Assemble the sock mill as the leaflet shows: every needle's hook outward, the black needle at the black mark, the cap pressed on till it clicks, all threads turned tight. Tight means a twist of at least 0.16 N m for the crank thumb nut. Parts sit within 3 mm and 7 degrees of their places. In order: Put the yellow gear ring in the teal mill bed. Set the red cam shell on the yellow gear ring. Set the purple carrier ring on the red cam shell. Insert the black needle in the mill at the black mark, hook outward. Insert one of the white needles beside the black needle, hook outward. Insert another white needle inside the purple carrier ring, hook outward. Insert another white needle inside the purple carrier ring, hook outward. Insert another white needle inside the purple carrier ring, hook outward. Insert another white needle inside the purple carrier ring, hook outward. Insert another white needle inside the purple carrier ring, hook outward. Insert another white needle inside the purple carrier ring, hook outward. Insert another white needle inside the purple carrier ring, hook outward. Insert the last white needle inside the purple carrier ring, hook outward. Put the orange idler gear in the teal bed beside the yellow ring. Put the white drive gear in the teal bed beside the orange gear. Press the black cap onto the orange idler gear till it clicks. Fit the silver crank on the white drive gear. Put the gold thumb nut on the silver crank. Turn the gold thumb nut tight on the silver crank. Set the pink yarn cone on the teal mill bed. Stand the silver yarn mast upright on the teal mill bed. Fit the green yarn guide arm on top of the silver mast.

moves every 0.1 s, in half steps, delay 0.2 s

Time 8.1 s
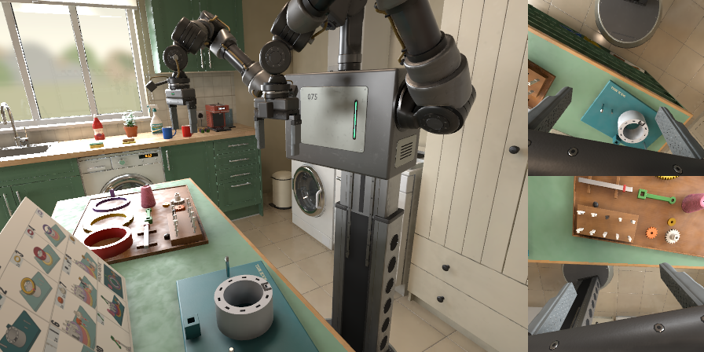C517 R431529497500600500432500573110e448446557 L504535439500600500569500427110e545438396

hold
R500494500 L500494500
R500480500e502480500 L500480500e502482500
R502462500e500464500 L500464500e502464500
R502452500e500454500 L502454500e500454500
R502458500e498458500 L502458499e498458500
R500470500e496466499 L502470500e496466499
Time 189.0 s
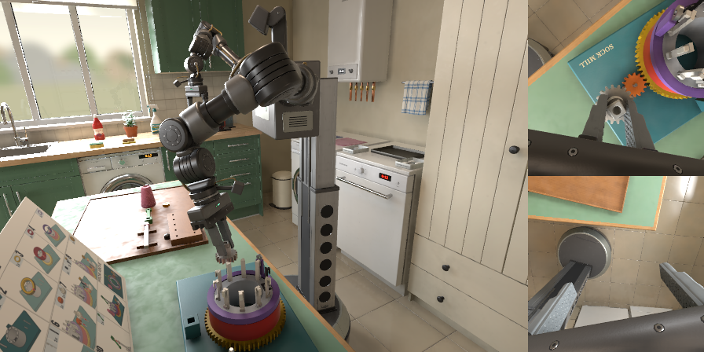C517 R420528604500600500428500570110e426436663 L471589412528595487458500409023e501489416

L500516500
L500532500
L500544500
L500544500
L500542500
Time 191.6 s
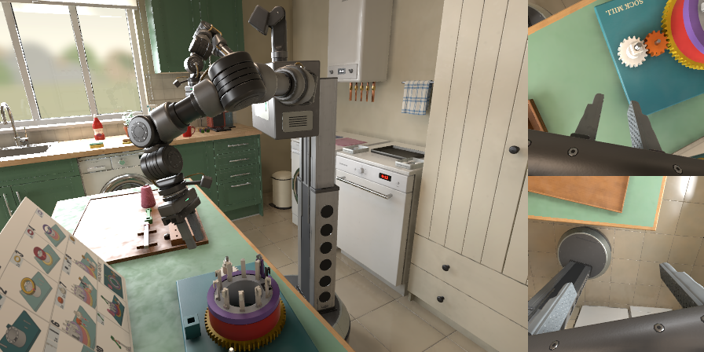C517 R420528604500600500428500570110e426436663 L448589423529596494481500402033e483492422

L420516588500466500500
L425518593502466500500
L430518597502468500500e438520555
L435518602500468500500e440514562
L441516603500468498500e444516565
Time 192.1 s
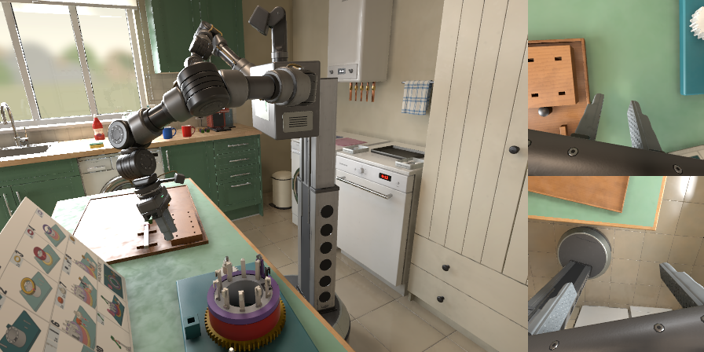C517 R420528604500600500428500570110e427436663 L427593444529596503510500401033e462496437

L453516594500470498500
L462510575500476498500
L476508548500486498500
L489504522502494500500
hold
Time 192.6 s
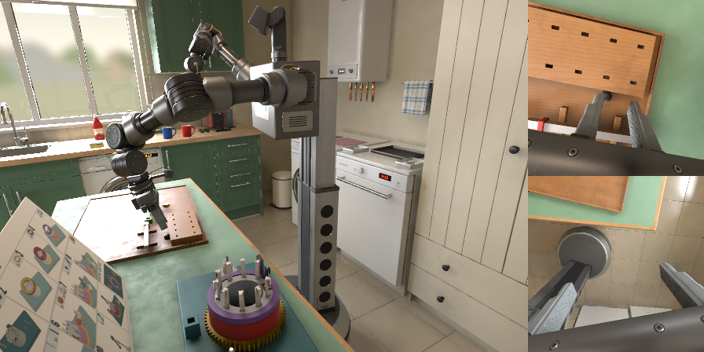C517 R420528604500600500428500570110e426436663 L415597466529595510534499406033e449501452

hold
hold
L500522500
L498546500
L500558500
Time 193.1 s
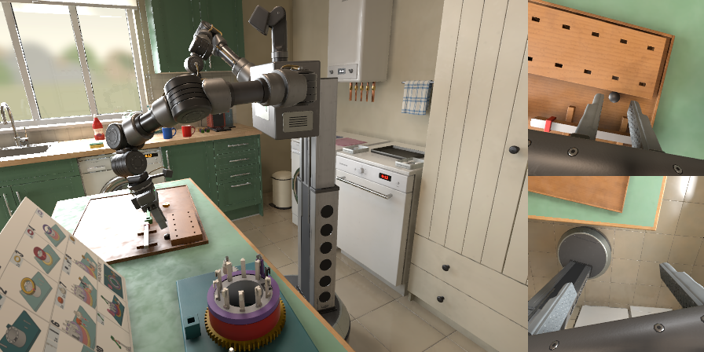C517 R420528604500600500428500570110e426436663 L414598468529595511535500406033e448502453

L498552500500500500467
L500532500
hold
hold
hold
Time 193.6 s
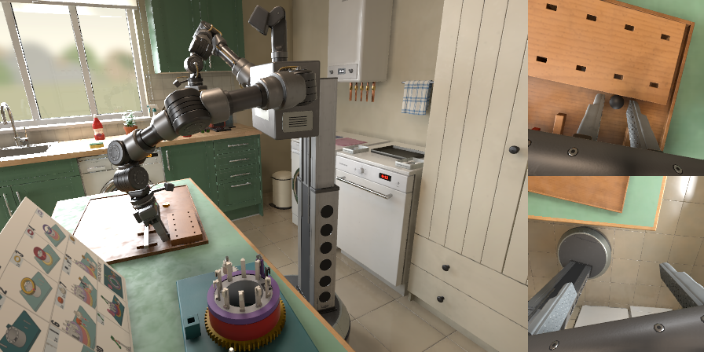C517 R420528604500600500428500570110e426436663 L414609468529595511535500406023e446510457

hold
hold
hold
L500470500
L505444495500502500500
L527432471500514502500e528440453
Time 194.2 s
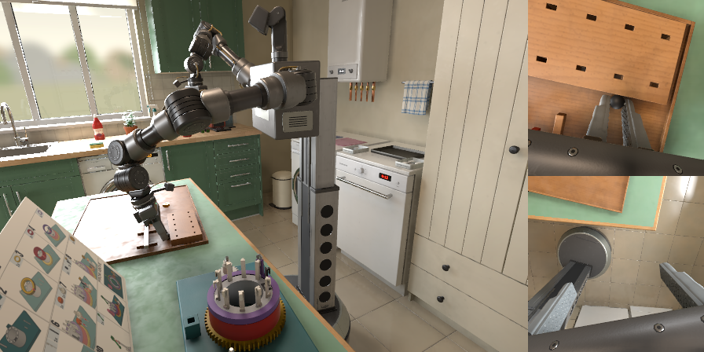C517 R420528604500600500428500570110e426436663 L414609468529595511535500406017e446510456

L556442443499526504500e550438429
L577458419499536504500e564446421
L585470409501542504500e574456421
L588482406500544502500e574466431
L588484406500544502500e576470438
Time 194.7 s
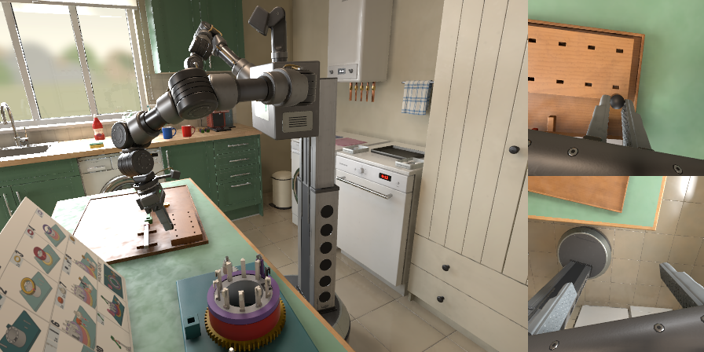C517 R420528604500600500428500570110e427436663 L423595458527596506520500402017e455497443

L588484408498544500500
L588482408498544500500
L588484408498544500500
L588486406499542498500
L588486404497544497500e587482461
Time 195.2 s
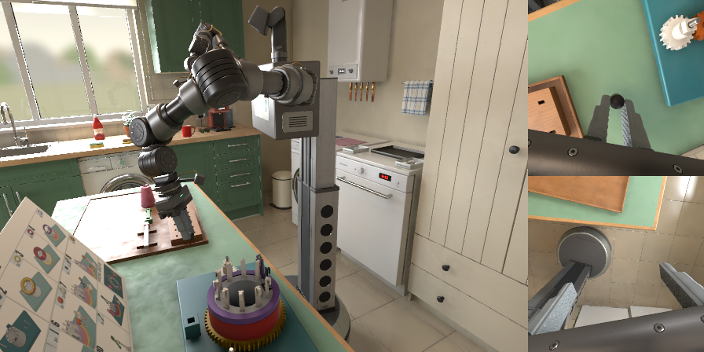C517 R420528604500600500428500570110e427436663 L444591434526596495482500402017e475490427

L588488408497544497500e586484467
L585500411497542495500e590506468
L577518419497538495500e583526472
L555540441497526495500e554542482
L531550464499516498500e527542490
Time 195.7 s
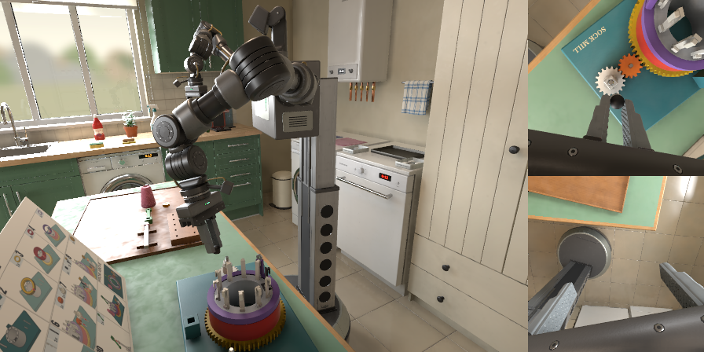C517 R420528604500600500428500570110e426436663 L466588411524596484447499415017e498487417

L511536486
hold
hold
L500498502
hold
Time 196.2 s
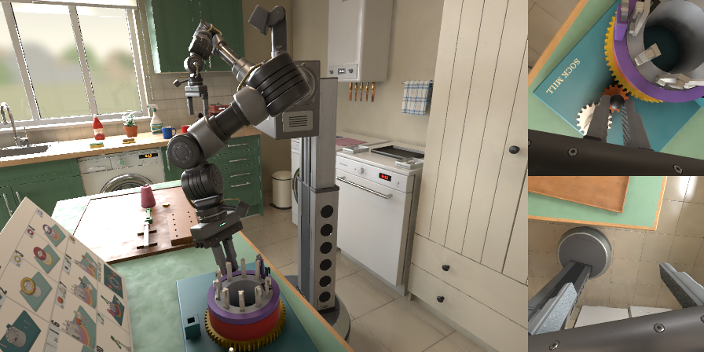C517 R420528604500600500428500570110e426436663 L474597402524595480436500423017e505494414

hold
hold
hold
hold
hold
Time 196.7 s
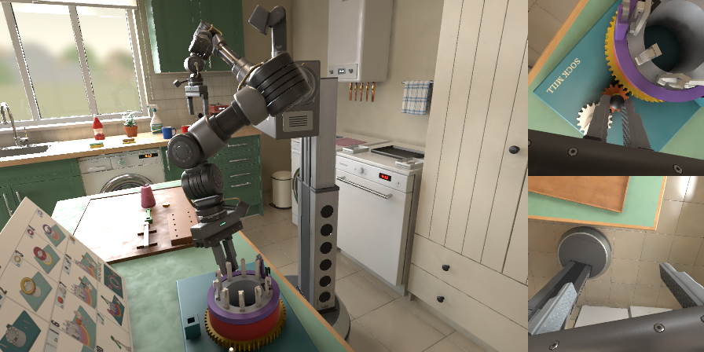C517 R420528604500600500428500570110e426436663 L474597402524595480436500423017e505494414

hold
L500506502
L500510502
L500512502e496514501
L500512502e502514499
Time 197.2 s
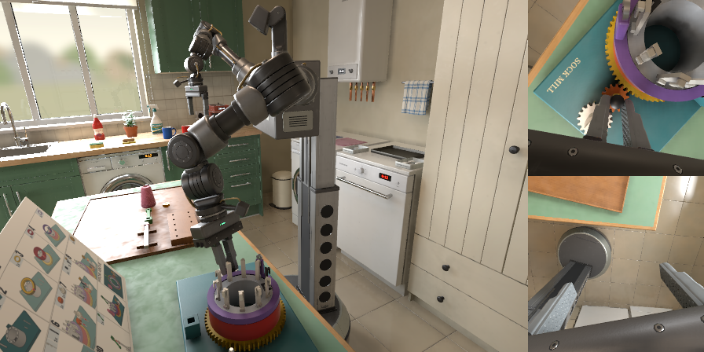C517 R420528604500600500428500570110e426436663 L474597403524595480436500423017e505494414

L502512500
L500512500
L500512500
L500508500
L500504500
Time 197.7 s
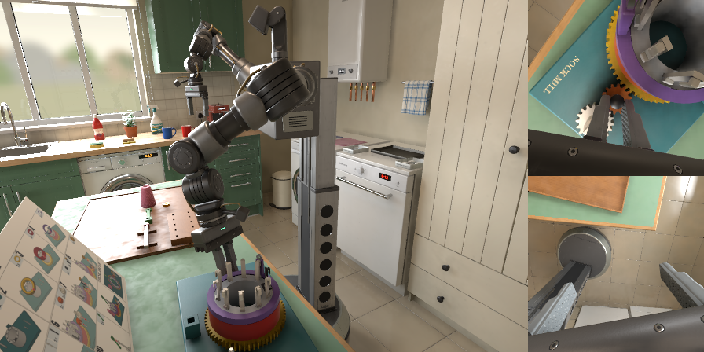C517 R420528604500600500428500570110e426436663 L474600403524595480436500423017e505497414

hold
hold
L500506500
L500512500
L500514500
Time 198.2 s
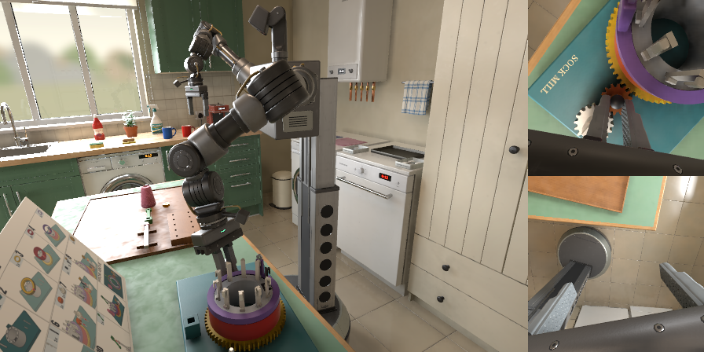C517 R420528604500600500428500570110e426436663 L474601403524595480436500423017e504498414

L500516500
hold
hold
hold
hold
L500506500
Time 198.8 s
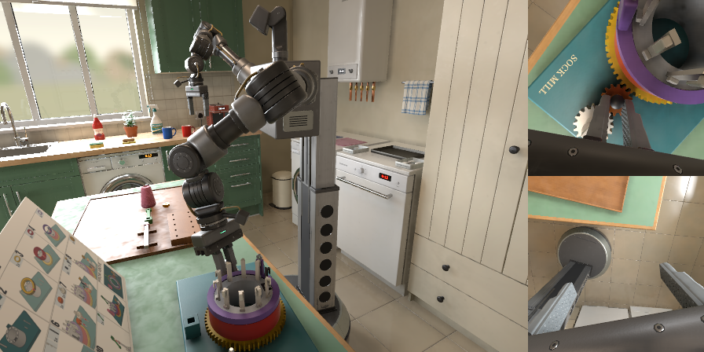C517 R420528604500600500428500570110e426436663 L474602403524595479436499423017e503498415

L500498500
L500496500502500500500
hold
hold
hold
L500494502
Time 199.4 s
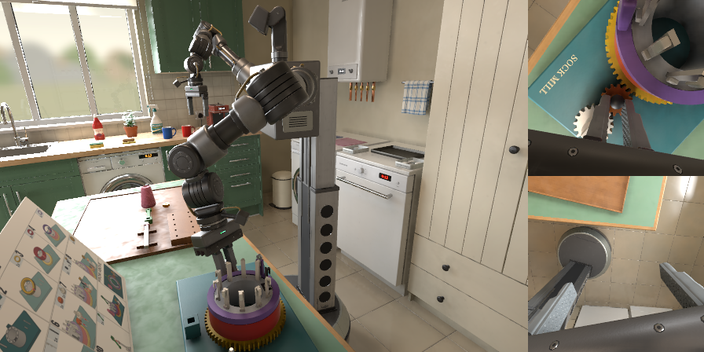C517 R420528604500600500428500570110e427436663 L474602403524595480436500423017e504498415

hold
hold
hold
L500496500
L500498500500500500510
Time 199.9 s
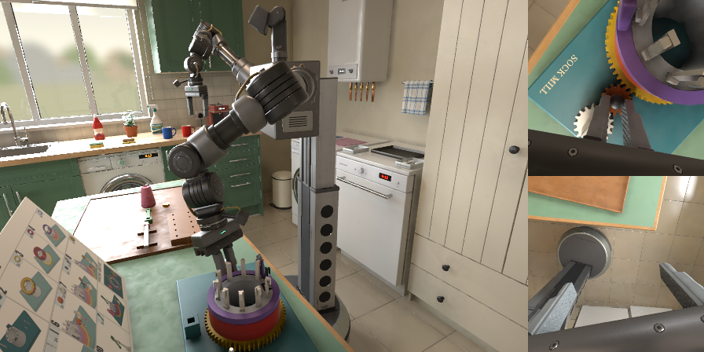C517 R420528604500600500428500570110e427436663 L474602403524595480436500423017e504498414

hold
hold
hold
L500496500
L500474502
L497446505500502500500
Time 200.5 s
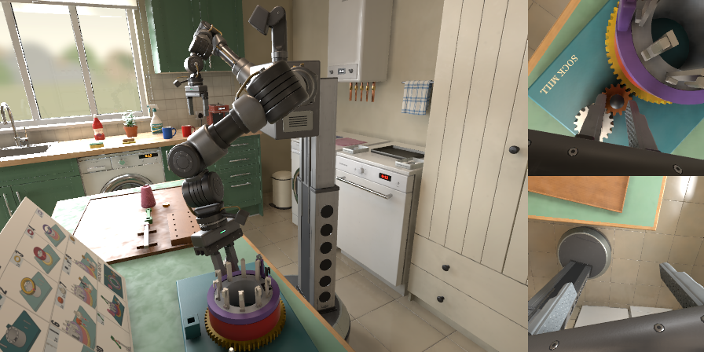C517 R420528604500600500428500570110e426436663 L474602403524595481436500423027e504498414

L488420518504512499500
L476410533509524498514
L456428555514542495500
L442458573518556494500
L433488583520564492500
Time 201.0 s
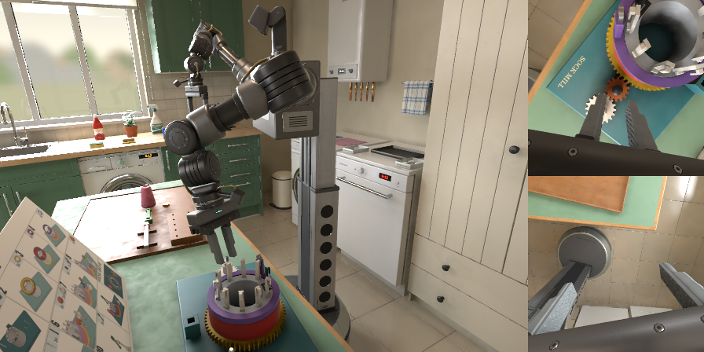C517 R420528604500600500428500570110e426436663 L471588406522596481430502428027e507492414

L431506584520566494500e429488522
L430516586521566497500e429494524
L432516587521566499500e432494527
L435516585519566498500e432502529
L433516585516568500500e428504534
